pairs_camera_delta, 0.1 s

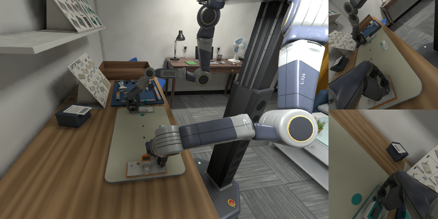R -190 -4 909, -5 86 50, -92 15 -35, 10, tips 15 30 124, 15 64 125, 7 45 63, -10 42 56, -22 42 51. L -14 200 582, -5 86 51, 26 50 -83, 10, tips 16 -30 124, 15 -65 125, 7 -45 63, -10 -41 56, -22 -41 51. Base. Camera 1298, 5 -86 -51

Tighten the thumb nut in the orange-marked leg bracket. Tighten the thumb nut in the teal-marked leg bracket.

R: position x=+0 y=+0 z=+0 rotation rx=-0.5 ry=+15.8 rz=+9.5 grip=-10 thumb thumb_x=+2 thumb_y=+12 thumb_z=-3 index index_x=+2 index_y=-14 index_z=-4 middle middle_x=+0 middle_y=+0 middle_z=+0 ring ring_x=+0 ring_y=+1 ring_z=+0 little little_x=+0 little_y=+0 little_z=+0 | L: position x=+0 y=+0 z=+0 rotation rx=-0.9 ry=+16.4 rz=+9.3 grip=-10 thumb thumb_x=-1 thumb_y=-16 thumb_z=-5 index index_x=+2 index_y=+14 index_z=-4 middle middle_x=+0 middle_y=+0 middle_z=+0 ring ring_x=+0 ring_y=-2 ring_z=-1 little little_x=+1 little_y=+1 little_z=+0 | base forward=+0 left=+0 turn_left=+0.0
